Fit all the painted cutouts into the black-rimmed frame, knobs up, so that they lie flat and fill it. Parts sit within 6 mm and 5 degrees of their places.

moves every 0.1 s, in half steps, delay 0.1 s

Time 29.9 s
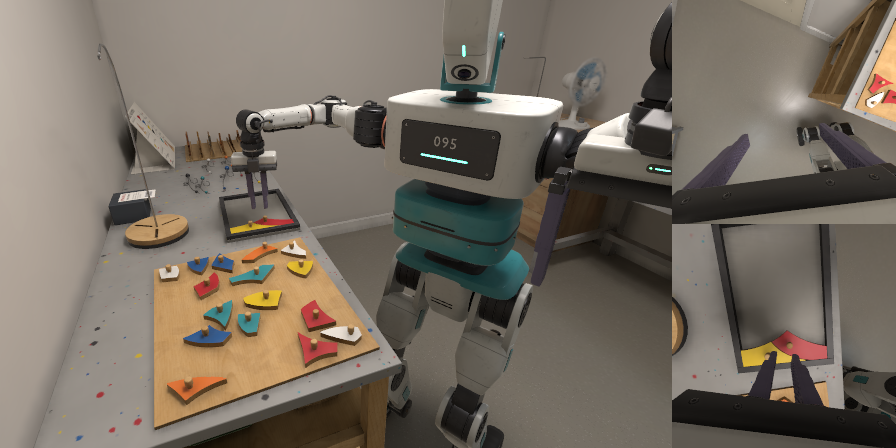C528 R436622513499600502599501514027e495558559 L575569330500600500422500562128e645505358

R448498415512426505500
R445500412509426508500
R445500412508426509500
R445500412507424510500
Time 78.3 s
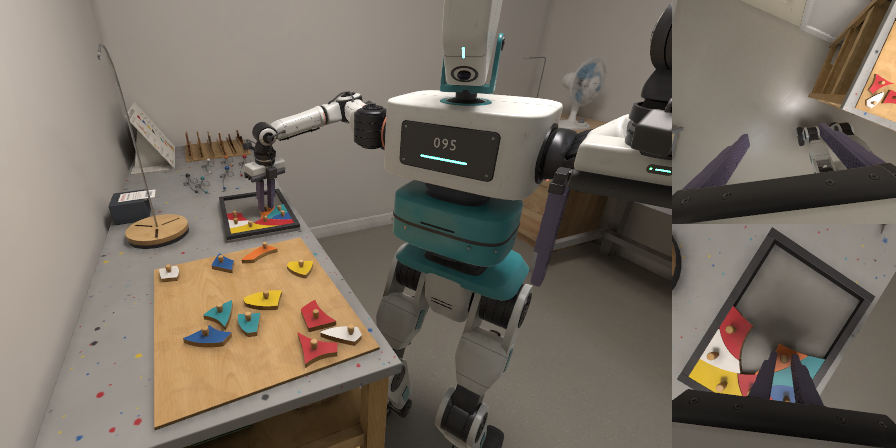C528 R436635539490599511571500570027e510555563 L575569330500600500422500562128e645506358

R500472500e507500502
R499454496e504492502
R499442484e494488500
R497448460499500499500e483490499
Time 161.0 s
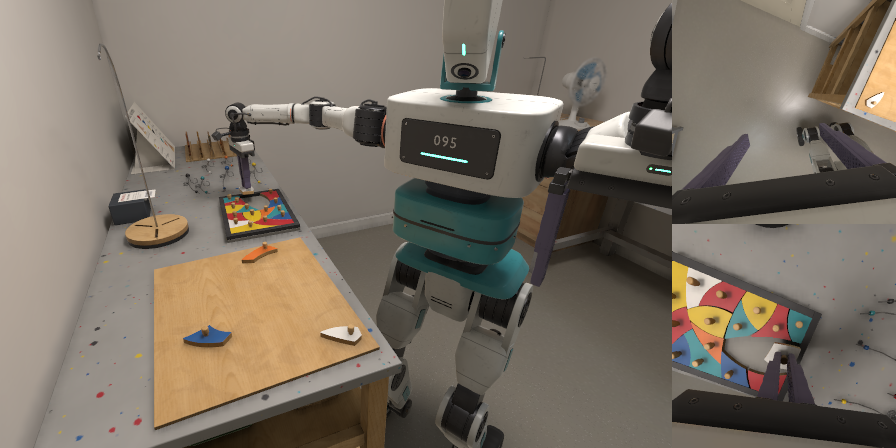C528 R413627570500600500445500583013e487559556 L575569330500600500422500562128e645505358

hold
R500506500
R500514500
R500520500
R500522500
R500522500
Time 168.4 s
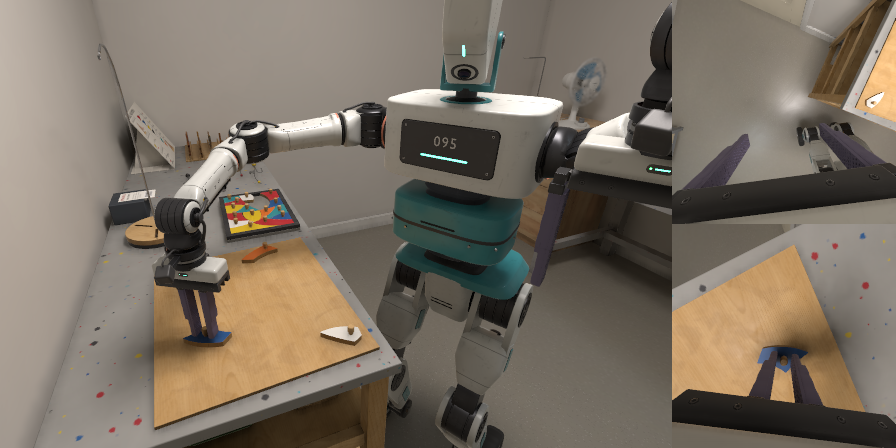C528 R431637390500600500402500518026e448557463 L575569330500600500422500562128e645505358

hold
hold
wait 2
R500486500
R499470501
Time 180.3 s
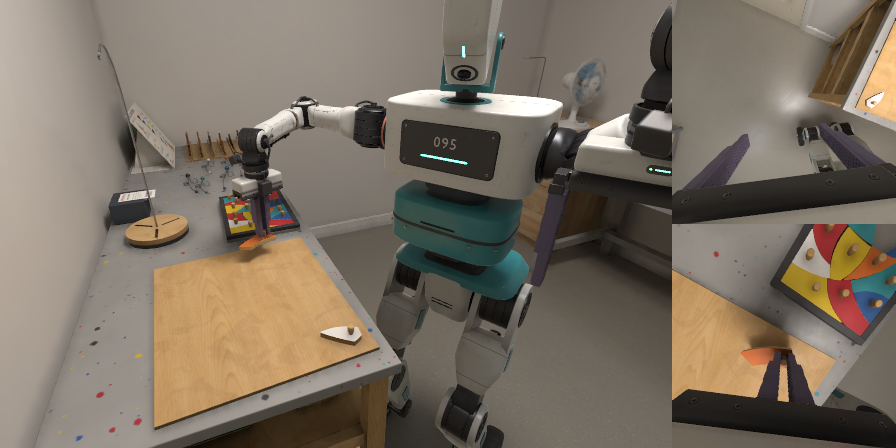C528 R446626479499600500571501570013e475557548 L575569330500600500422500562128e645506358

R466470579501528499500
R459486601500536500500
R458496618500542500500e562510533
R462500625501546501500e559512527
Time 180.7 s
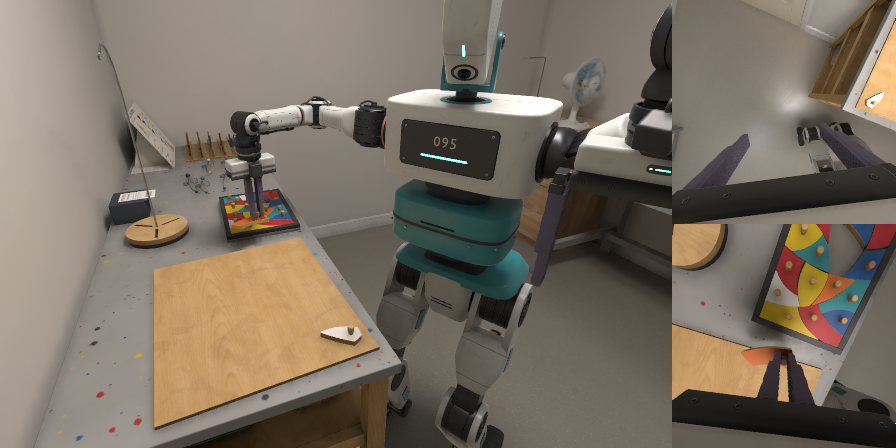C528 R438620497500600499585500552013e484558554 L575569330500600500422500562128e645505358

R469500630503546500500e555512523
R474500633503544500500e553506520
R480500633501546501500e546502515
R487500632501546501500e540500512
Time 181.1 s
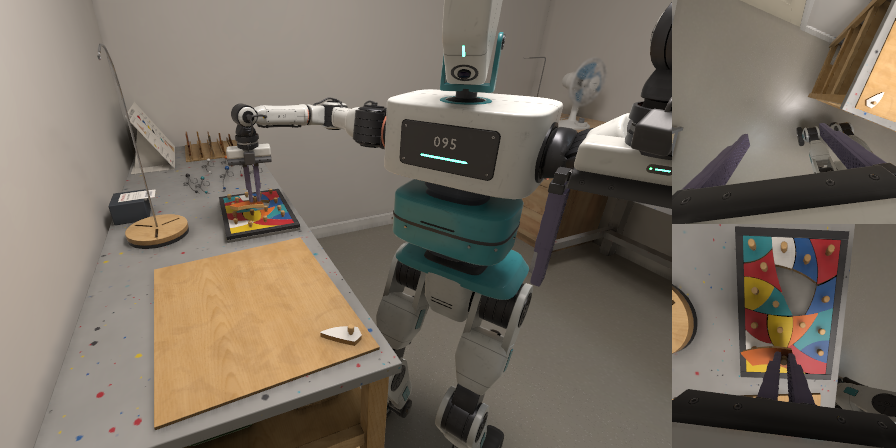C528 R432620525500600499598500520013e497561560 L575569330500600500422500562128e645505358

R493502624503542500500e532500509
R498504612503536500500e528500507
R502512589503530500500e520504504
R503522567503522500500
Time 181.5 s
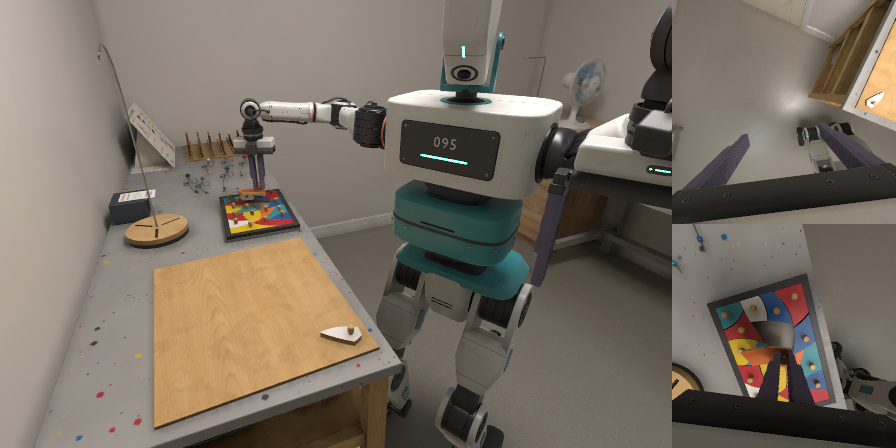C528 R431621551500600499599500490013e504561562 L575569330500600500422500562128e645506358

R502528541501514501500
R502526520501506501500
R500518506
R500510500
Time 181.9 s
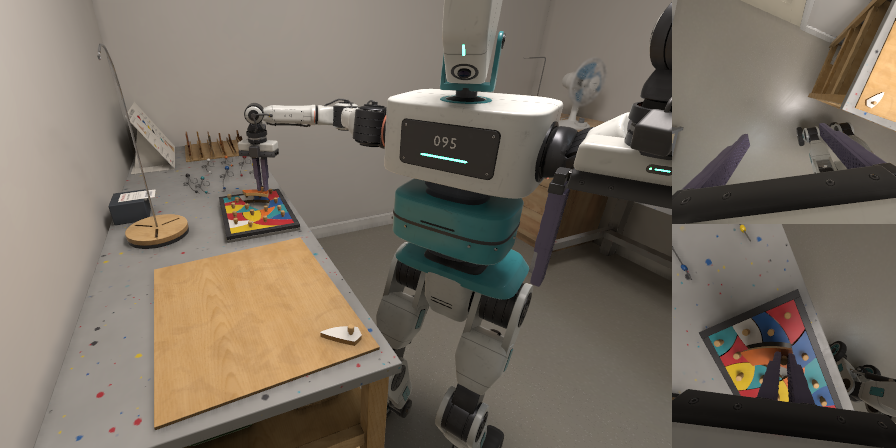C528 R431626559500600500598500481013e506562562 L575569330500600500422500562128e645505358

R499506499
hold
hold
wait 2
R500506500500504500500
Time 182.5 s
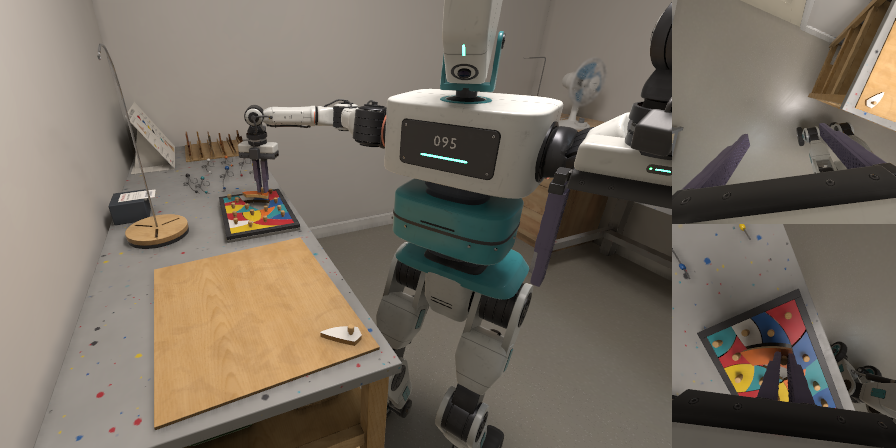C528 R431627559500600500598500481013e506562562 L575569330500600500422500562128e645505358

R499514499
R499520499500504500500
R501522499
R500522500
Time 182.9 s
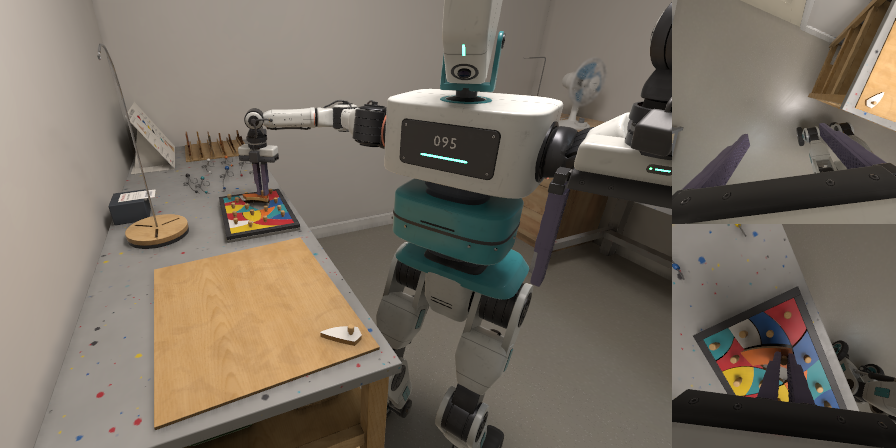C528 R431630559500600500598500479013e506563562 L575569330500600500422500562128e645505358

R500520500
R500518500
R501514501
R503510503
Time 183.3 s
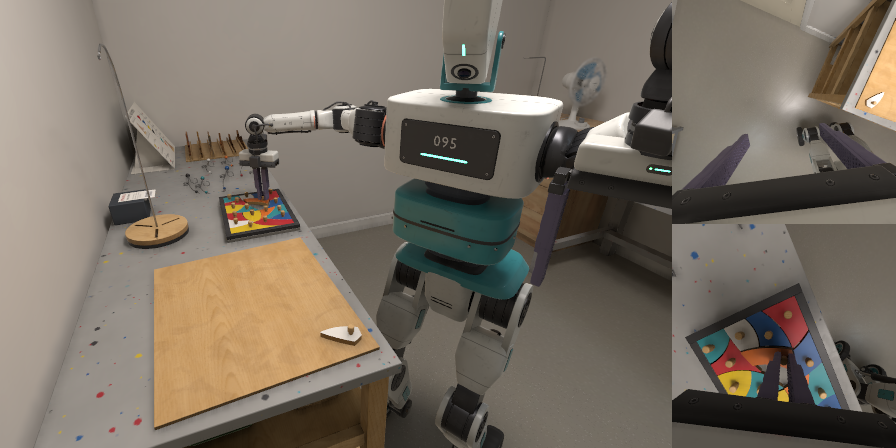C528 R431635558500600500598500478013e506564562 L575569330500600500422500562128e645505358

R501506504500498500500
R501502504e503506500
Re503506500
R501500501
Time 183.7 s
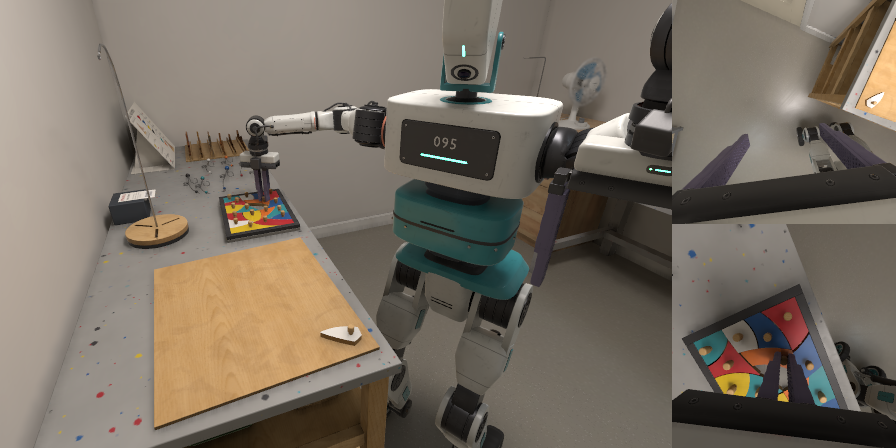C528 R431636559500600500598500480013e506565562 L575569330500600500422500562128e645505358

hold
hold
R501500501500500500514
hold
hold
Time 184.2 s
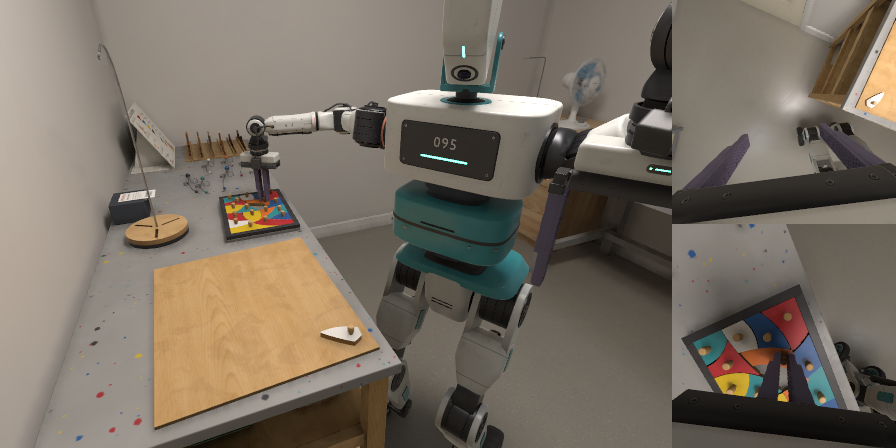C528 R431636559500600500598500480013e507565562 L575569330500600500422500562128e645506358

hold
hold
hold
R499486499
R499472499
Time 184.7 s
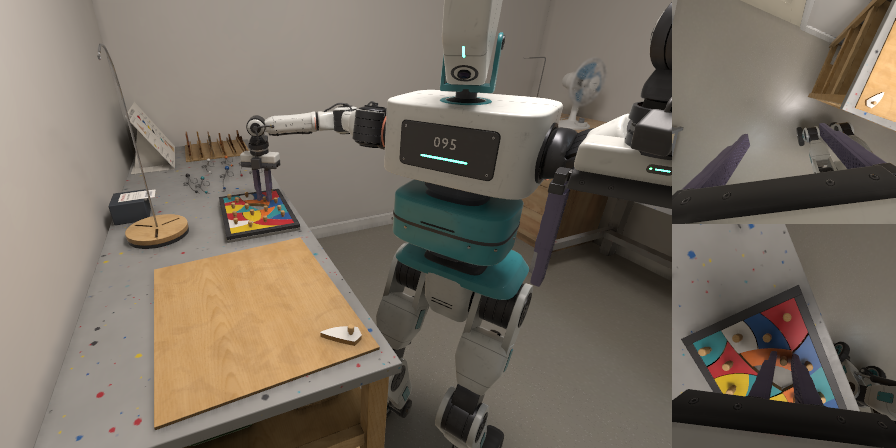C528 R432636559500600500598500480027e507565562 L575569330500600500422500562128e645506358

R499454493500498500500
R498442483500494500500e496484501
R494448460500482500500e492488500
R491462433500472500500e480494496
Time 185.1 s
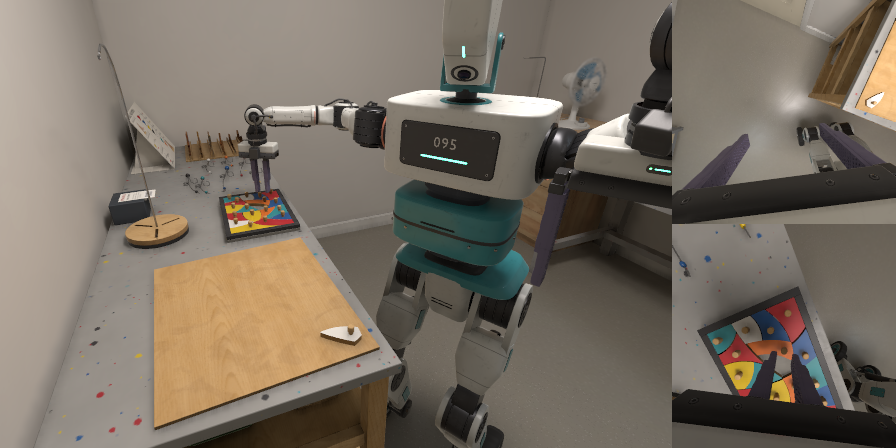C528 R431625557500600500599500483027e506562562 L575569330500600500422500562128e645506358

R488480403501460499500e469498493
R490494380500450500500e458496489
R493500369499446499500e453498486
R498500365499446499500e447496483
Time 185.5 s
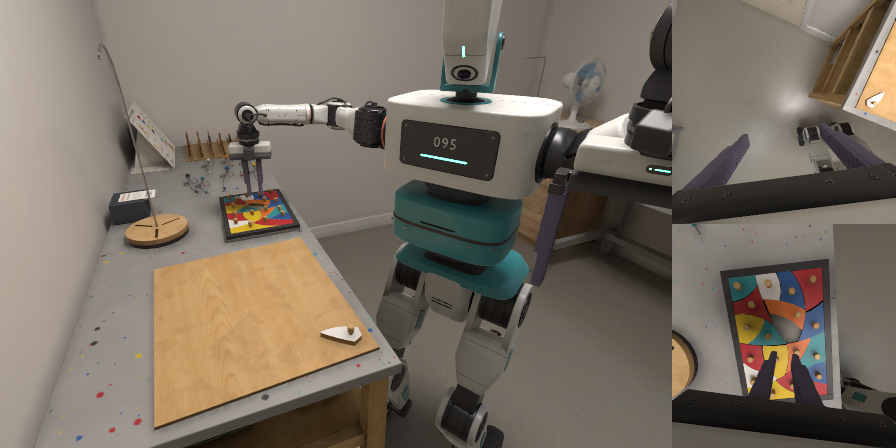C528 R429621534500600501599500515027e501561561 L575569330500600500422500562128e645505358

R505500364500444500500e444492480
R511502365500444500500e439494474
R516500365499444499500e434496468
R520500367497446500500
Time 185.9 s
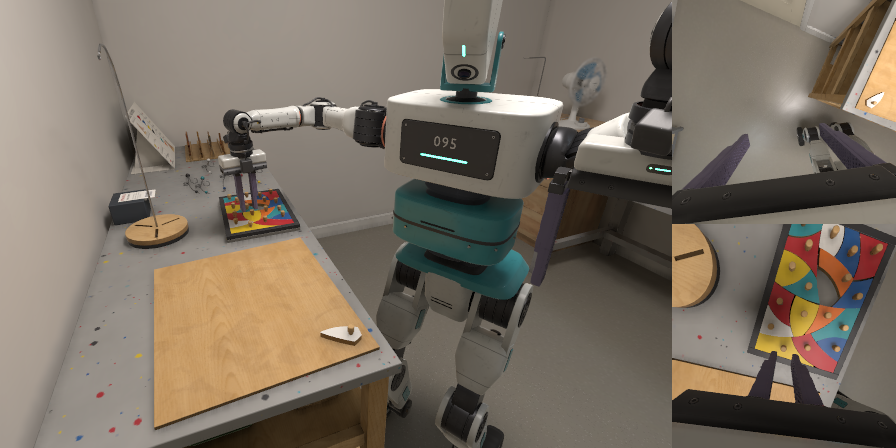C528 R430621505499600501584500555027e488559556 L575569330500600500422500562128e645505358

R529500367497446500500
R536500369499444499500
R541500372499444499500
R547500372497444500500
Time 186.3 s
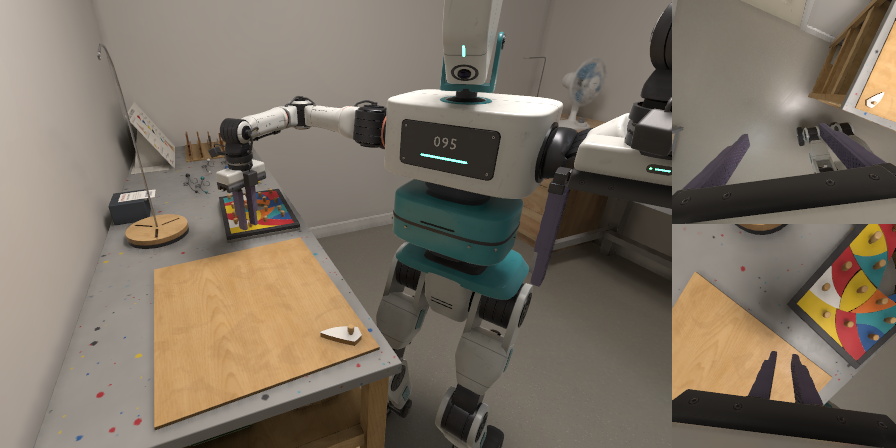C528 R437621476500600501554499584027e472556546 L575569330500600500422500562128e645505358

R554500377497444500500
R561500379499446499500
R566500382499446499500
R572500385499444499500e448482388
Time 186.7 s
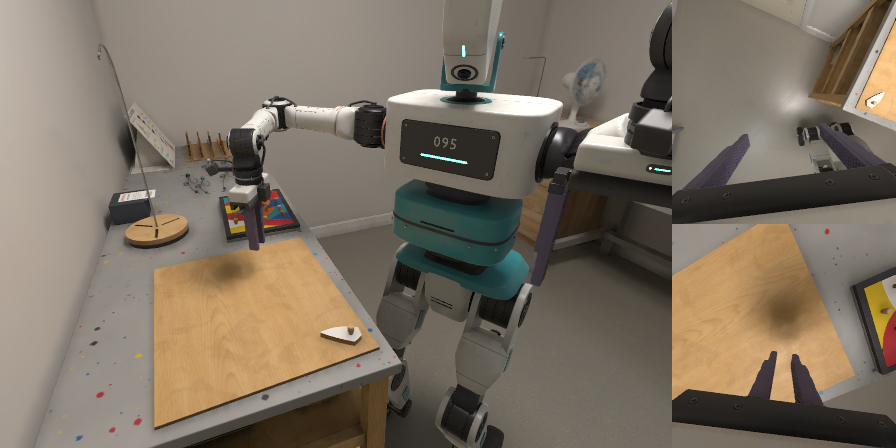C528 R450622449500600501515499599027e456553527 L575569330500600500422500562128e645505358

R578500390497444500500e457480383
R581498393497446500500e467482379
R587500396499446499500e477488373
R589500399499444499500e491490366
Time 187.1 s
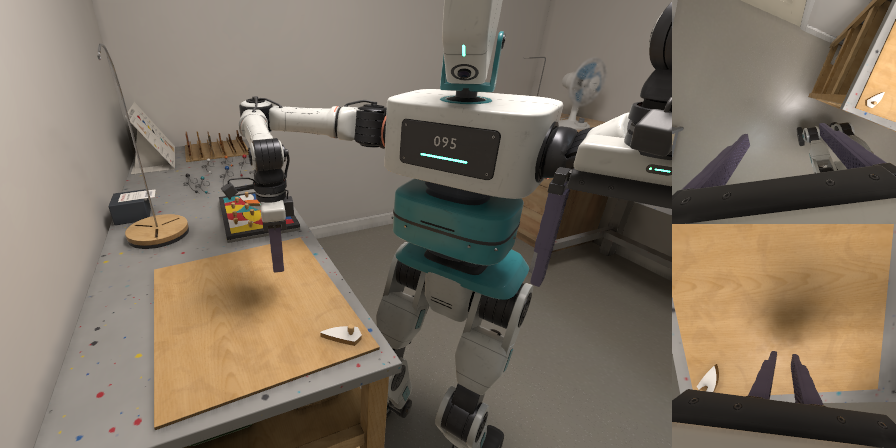C528 R467621426500600501473499596027e446550501 L575569330500600500422500562128e645505358

R597500405499444499500e503494366
R599500409497446500500e517498366
R598500415497448500500e528498373
R594500422499450499500e536500384
